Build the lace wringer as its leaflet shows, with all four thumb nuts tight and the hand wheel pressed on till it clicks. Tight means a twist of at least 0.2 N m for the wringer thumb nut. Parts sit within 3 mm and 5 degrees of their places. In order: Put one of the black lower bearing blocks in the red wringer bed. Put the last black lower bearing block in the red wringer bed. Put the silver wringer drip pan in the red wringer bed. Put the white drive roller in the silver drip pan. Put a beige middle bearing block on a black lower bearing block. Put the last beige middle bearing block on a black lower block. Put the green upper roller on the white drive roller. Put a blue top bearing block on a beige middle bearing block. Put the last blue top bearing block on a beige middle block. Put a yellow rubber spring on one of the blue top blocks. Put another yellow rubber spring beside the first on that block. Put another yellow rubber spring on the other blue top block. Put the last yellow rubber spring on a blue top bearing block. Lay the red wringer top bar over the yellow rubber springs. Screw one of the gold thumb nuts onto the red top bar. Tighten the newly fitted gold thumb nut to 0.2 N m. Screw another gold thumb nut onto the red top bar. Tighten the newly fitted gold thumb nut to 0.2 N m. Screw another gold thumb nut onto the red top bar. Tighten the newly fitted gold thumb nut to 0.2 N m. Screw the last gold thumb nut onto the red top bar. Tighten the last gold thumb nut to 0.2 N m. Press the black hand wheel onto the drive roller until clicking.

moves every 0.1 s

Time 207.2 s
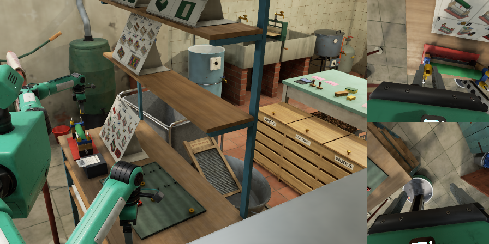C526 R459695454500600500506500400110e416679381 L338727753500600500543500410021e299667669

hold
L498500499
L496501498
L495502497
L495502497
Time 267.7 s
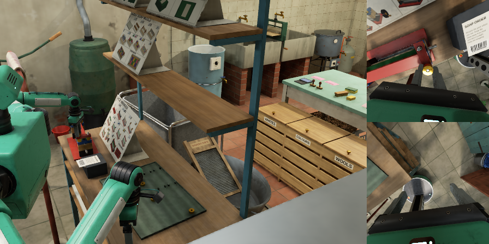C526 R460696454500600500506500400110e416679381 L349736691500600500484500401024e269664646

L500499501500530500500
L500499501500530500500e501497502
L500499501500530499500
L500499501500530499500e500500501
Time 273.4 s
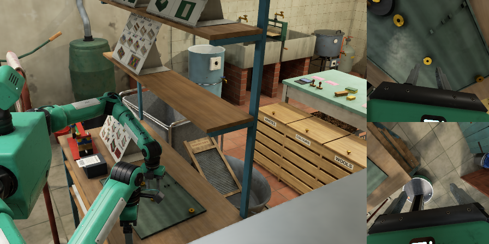C526 R460696454500600500506500400110e416679381 L464755590500600500596500474040e406672657

L499499500
L499499500500500500500
L499506500
L499517500
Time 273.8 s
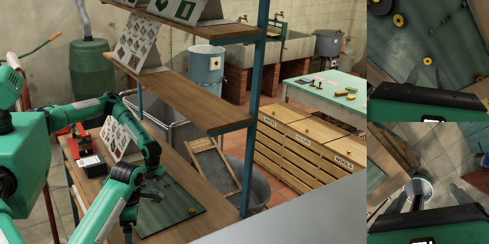C526 R460696454500600500506500400110e416679381 L464756590500600500596500474040e406673657

L498525500
L499526500
L499523500e505510494
L499517500e505505495
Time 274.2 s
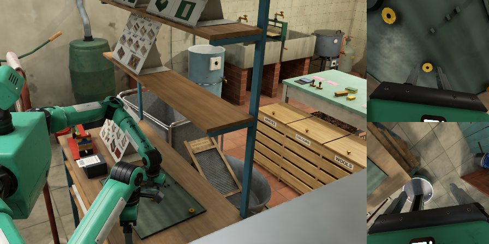C526 R460696454500600500506500400110e416679381 L464767590500600500596500473040e408678655

L499509500
L499503499
hold
hold
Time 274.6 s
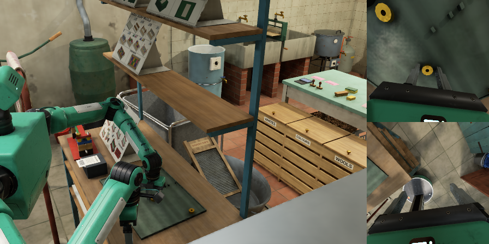C526 R460696454500600500506500400110e416679381 L464770590500600500596500473040e408678654

L499499501500500500460
hold
hold
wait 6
L499499501
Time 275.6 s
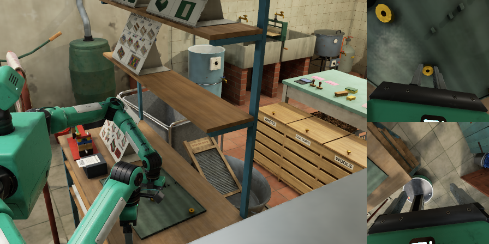C526 R460696454500600500506500400110e416679381 L464770590500600500596500473025e408678654

hold
hold
hold
L499490500
L498478500
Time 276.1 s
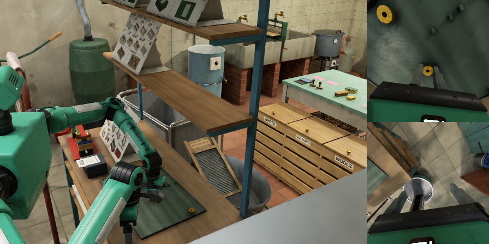C526 R460696454500600500506500400110e416679381 L464770590500600500596500473025e408678655

L497464502500499500500
L494456506500497500500
L485461518500492500500
L474472530500486500500e467486524
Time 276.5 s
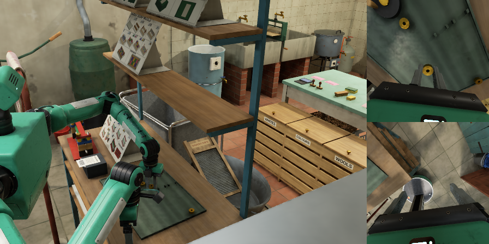C526 R460696454500600500506500400110e416679381 L461752594500600500598500480025e401671661

L468482538500483500500e458489527
L466486541500482500500e455490525
L466489541500482501500
L466488540500481501500
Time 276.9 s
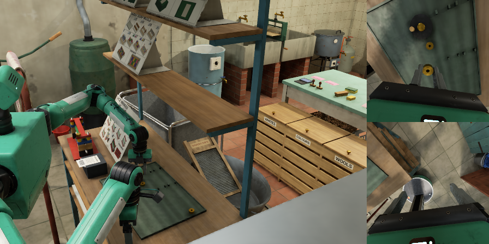C526 R459696454500600500506500400110e416679381 L446745612501600500600499507025e380667673

L466488540500481500500
L466488540500482500500
L466488541501482501500
L466488541501482501500
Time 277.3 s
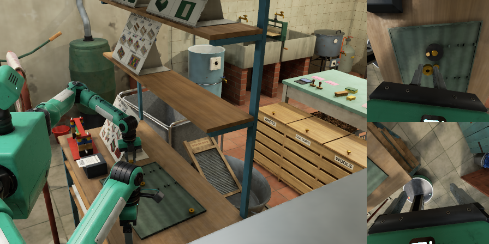C526 R459695454500600500506500400110e416679381 L431740630500600500594500535025e355665679

L466488540500481500500
L466488540500481500500
L466488540501482500500
L466488540501482500500e451500493
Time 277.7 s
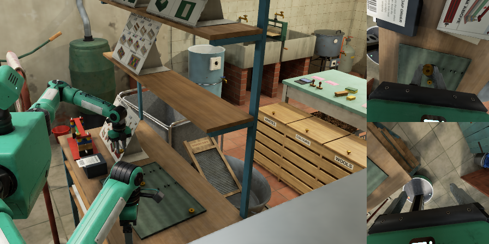C526 R460696454500600500506500400110e416679381 L418736646501600500582500557025e330663678

L466488540500482501500e454503491
Re501502501 L466487540500481501500e457503489
L467488540500481500500e460501487
L467490540501482500500e464501487
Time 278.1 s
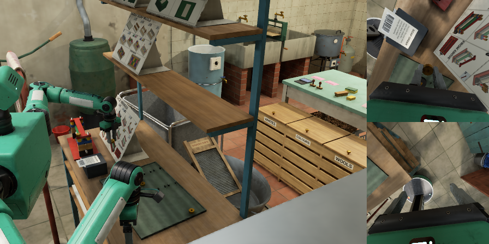C526 R460695454500600500506500400110e416679381 L401730666500600499559500581025e309664673

L466491540501482500500e467502486
L466491541500482500500
L466493541500481500500
L465496541501481501500
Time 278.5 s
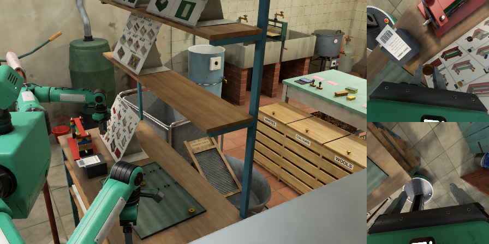C526 R460696454500600500506500400110e416679381 L386727685501600499534501594025e295664667

L465497541501481501500e481501489
L465498541501481500500e484502490
L466499541501482500500e488503492
L465499541500482500500
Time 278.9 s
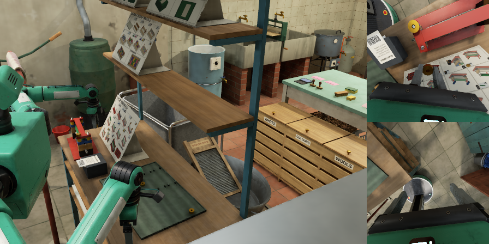C526 R460695454500600500506500400110e416679381 L370727704500600500505500600025e287665662

L465500541500481500500
L466500541501481500500
L466500541501481501500e499502499
L465500541501481501500e503503502
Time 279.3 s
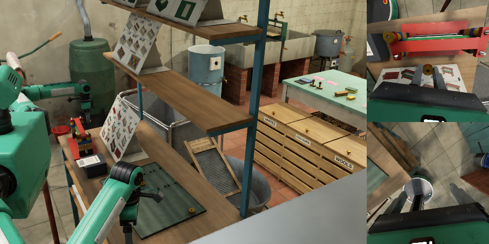C526 R460696454500600500506500400110e416680381 L355728722500600499476501597025e286665661

L465500541501481500500e505501504
L466499541501482500500e508501505
L467499539501482501500
L470500536501483501500
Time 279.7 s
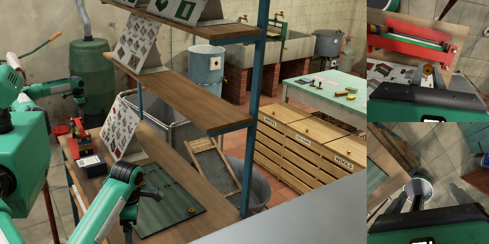C526 R460695454500600500506500400110e416679381 L339728740500600499449501586024e289666663

L476500529501487500500
L485498519501492500500
L492498509501496501500
hold
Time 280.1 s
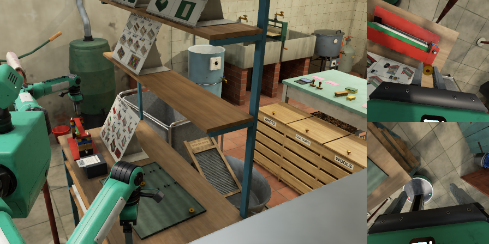C526 R460696454500600500506500400110e416679381 L332728750500600500437500578024e293666666

hold
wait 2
L499499499
L499499498
hold
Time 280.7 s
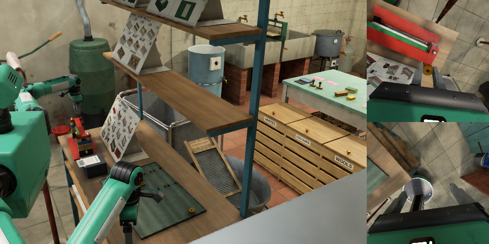C526 R460696454500600500506500400110e416679381 L332728750500600500437500578024e293666666

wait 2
L500499499
L502500501
L503501502
L503501502
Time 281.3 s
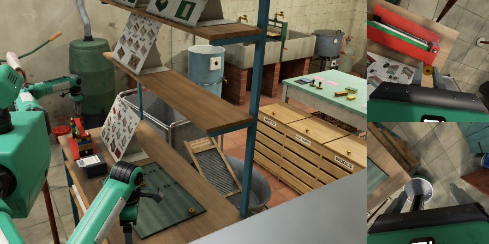C526 R460696454500600500506500400110e416679381 L333729750500600500438500578024e294666666

L503501502
L503501501
L503501501
L502502501
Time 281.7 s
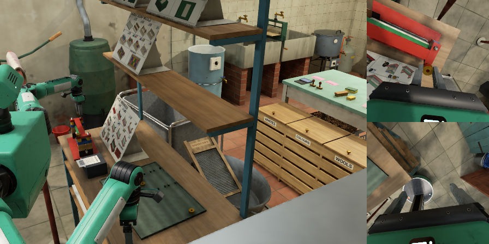C526 R460696454500600500506500400110e416679381 L335730751500600500437500578024e296666667

L500503500
L499504499
L499504499
L499504499
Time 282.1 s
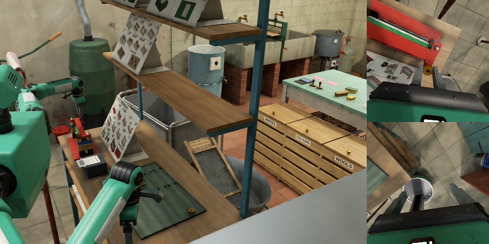C526 R460696454500600500506500400110e416679381 L335732752500600500437500578024e297667668

L499505499
L499504499
L499504499
hold
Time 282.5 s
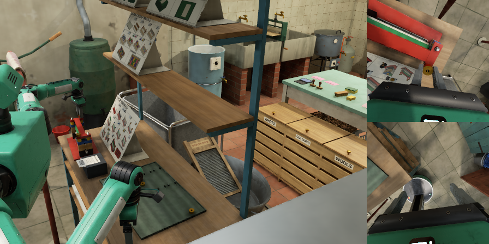C526 R460696454500600500506500400110e416679381 L335735751500600500437500578024e297667668

L499499499
hold
hold
hold
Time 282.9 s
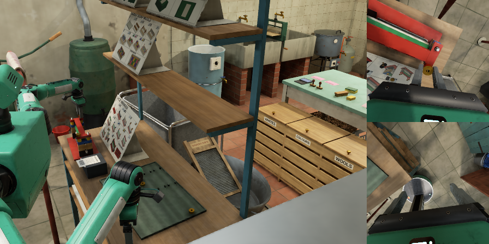C526 R460696454500600500506500400110e416679381 L335735751500600500437500578024e297667668

hold
hold
L500499500500522499500
L500500500500544499500
L500500500500551499500
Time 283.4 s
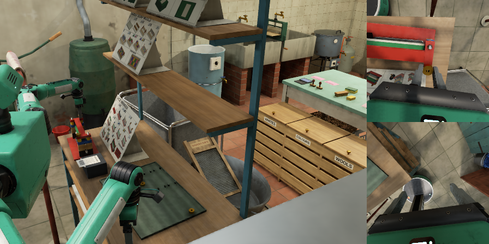C526 R460696454500600500506500400110e416679381 L335735752500600500475500597024e297667668

L500500500500552499500
L500500500500552499500
L500500499500551499500
L500500499500551499500
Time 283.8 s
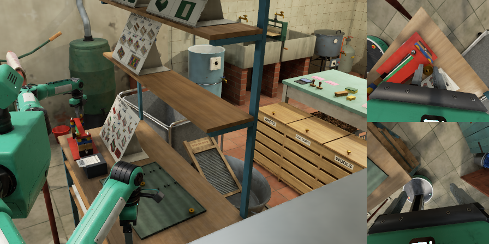C526 R460696454500600500506500400110e416679381 L335735752500600500551500586024e297667668

L500500499500552499500
L500500499499552500500e501504499
L500500499499552500500
L500500499499552499500
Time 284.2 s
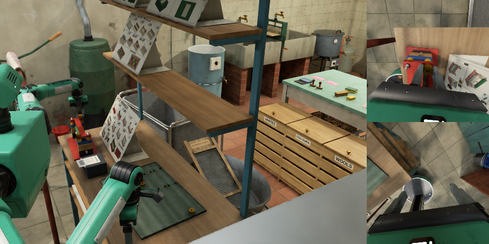C526 R459696454500600500506500400110e416679381 L335735752500600500597500523024e297668668

L500500499499552500500
L500500499500552500500
L500500499500552500500
L499500499500552500500
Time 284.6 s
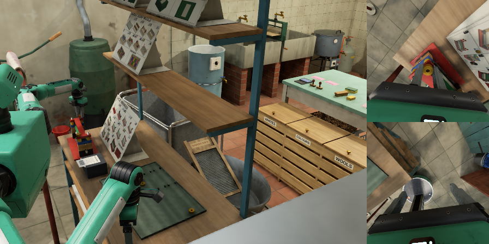C526 R460696454500600500506500400110e416679381 L335735752500600500590500456024e297667668

L500500499500552500500
L500500499500551500500e501504501
L500500500500552500500
L500500500500552500500
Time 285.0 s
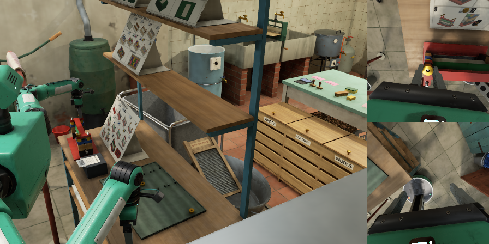C526 R460695454500600500506500400110e416679381 L335735752500600500522500402024e297668668

L500500500500551500500
L500500500500552500500
L500500500500552500500
L500500500500552500500
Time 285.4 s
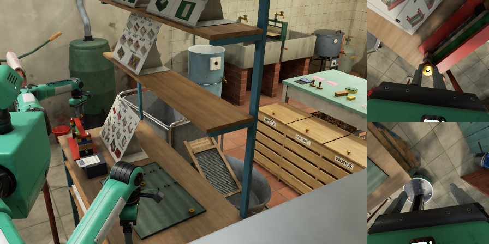C526 R460696454500600500506500400110e416679381 L335735752500600500446500416024e297668668

L500500500500552500500
L500500500500552500500
L500500500500552500500
L500500500500551500500e501504500
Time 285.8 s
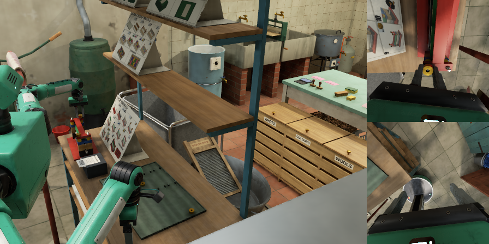C526 R460696454500600500506500400110e416679381 L335735752500600500405500470024e297668668

L500500500500548500500
L500500500500530500500
hold
hold
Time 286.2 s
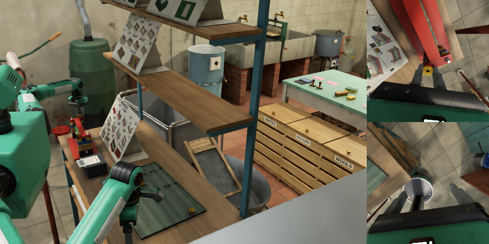C526 R460696454500600500506500400110e416679381 L335735751500600500401500516024e297668668

hold
L499499499
hold
hold
hold
L499498499
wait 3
L499499499500494500514
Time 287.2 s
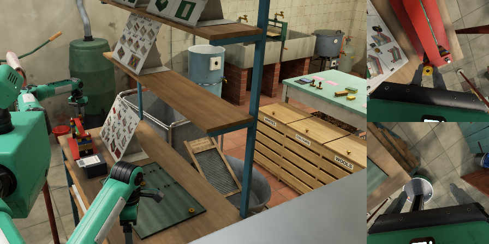C526 R460695454500600500506500400110e416679381 L335735751500600500401500516024e297668667

L499500500500486500511
L499500500500470500500
L500500499500454500500
L499499498500447500500
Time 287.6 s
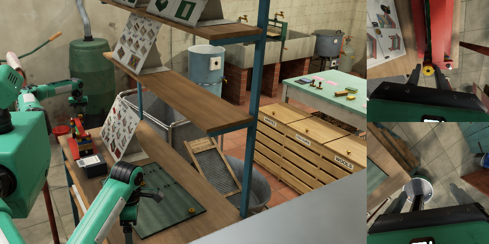C526 R460696454500600500506500400110e416679381 L335735752500600500404500471035e297668668

L499498498500446500500
L499498499500446500500
L499499499500446500500e502502502
L499499499500447500500
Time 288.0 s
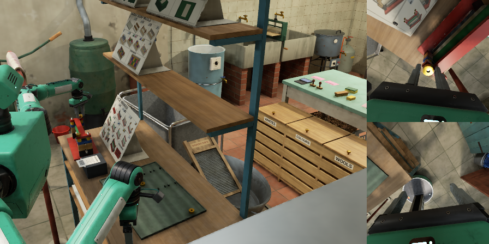C526 R460696454500600500506500400110e416679381 L335735752500600500457500410035e297668668

L499498499500447500500
L499498499500446500500
L499499499500446500500
L499499499500446500500e501502500
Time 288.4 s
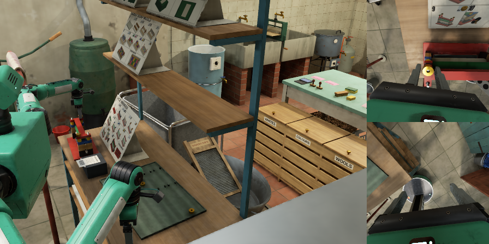C526 R460695454500600500506500400110e416679381 L335735752500600500536500407035e297667668

L499498499500446500500
L499499499500447500500
L499499499500446500500
L499498498500446500500
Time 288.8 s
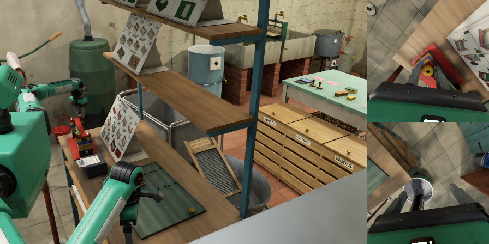C526 R460696454500600500506500400110e416679381 L335735752500600500594500465035e297667668

L499498498500447500500e501502501
L499499499500446500500
L499499499500446500500
L499498499501446500500
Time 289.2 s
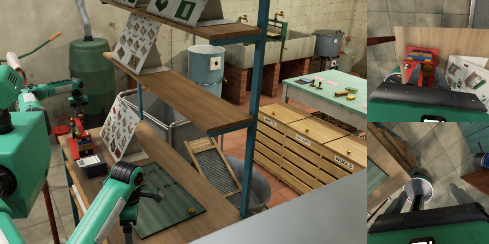C526 R460696454500600500506500400110e416679381 L335735752500600500593500536035e297667668

L500498499501446500500
L499498499500446500500
L499499499500446500500e502503501
L499499499500447500500
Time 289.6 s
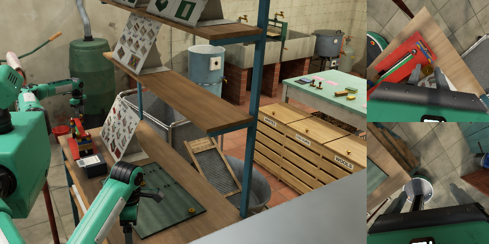C526 R460696454500600500506500400110e416679381 L335735752500600500527500596035e297667668

L499499499501446500500
L499499499501446500500
L499498499500449500500
L499498499500462500500
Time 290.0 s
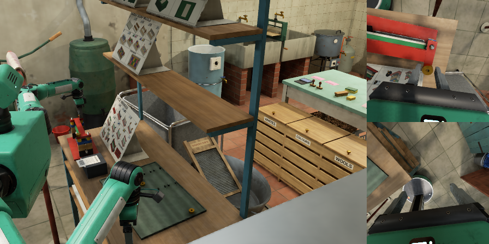C526 R460696454500600500506500400110e416679381 L335735752500600500448500586035e297667668

L499499499501478500465
L499499499500495500500
L499499498500510500500
L499498499500529500500
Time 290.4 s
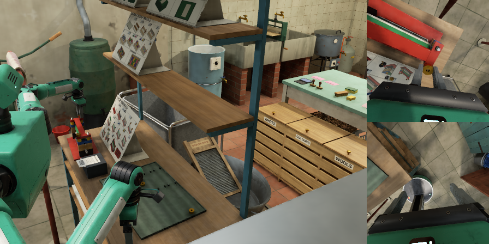C526 R460696454500600500506500400110e416679381 L335735752500600500436500577024e297667668

L498498499500545500500
L498499499500551499500
L498499499500551500500e501503501
L498498500500551500500
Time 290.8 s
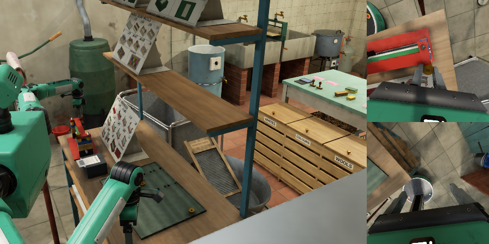C526 R460696454500600500506500400110e416679381 L335735752500600500506500600024e297667668

L498498500500552499500
L498498500500552500500
L498498500500551500500
L498498501500551500500
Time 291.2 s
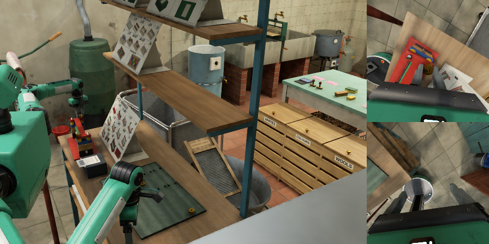C526 R460696454500600500506500400110e416679381 L335735751500600500569500573024e297667668

L499498501500552500500e503503502
L499498501500552500500
L499498501500551500500
L499498501500551500500
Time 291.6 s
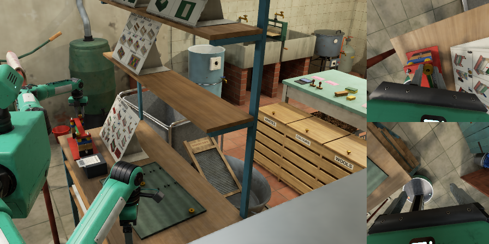C526 R460695454500600500506500400110e416679381 L335735751500600500600500493024e297668668

L499498501500552500500
L500498501500552500500
L500498501500551499500
L500498501500551499500
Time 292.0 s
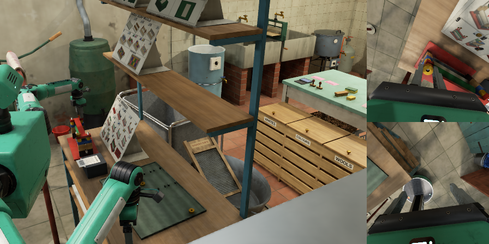C526 R460696454500600500506500400110e416679381 L334735751500600500572500431024e297667668

L500498501500552500500e502504501
L500498500500552499500
L501498500500551499500
L501498500500551499500
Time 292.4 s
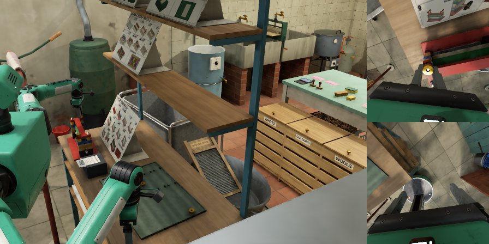C526 R460695454500600500506500400110e416679381 L334735752500600500492500400024e297668668

L501498500500552499500
L501498500500552500500
L500498499500551500500
L500498499499552500500
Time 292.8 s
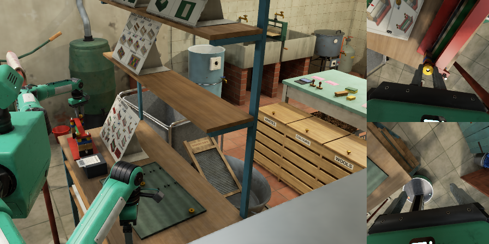C526 R460695454500600500506500400110e416679381 L334735752500600500430500429024e297668668

L500498499499551500500
L500498499500551500500
L500498499500548500500
L500498499500530500500
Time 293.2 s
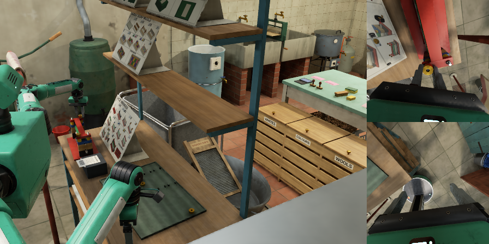C526 R460696454500600500506500400110e416679381 L335735752500600500400500508024e297667668

hold
hold
L499498499500500500500
hold
L499498498500499500514
